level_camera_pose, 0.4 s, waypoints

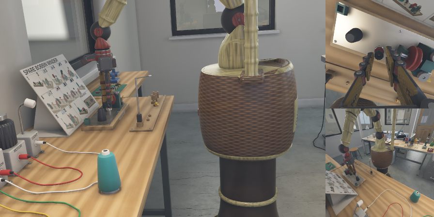R -258 376 1531, 0 100 0, -29 0 96, 28. Base. Camera 471, -2 28 96, 100 7 0
R435594633500600500471500596028 B500500500

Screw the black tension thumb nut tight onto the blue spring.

R435594633500600500407500538028
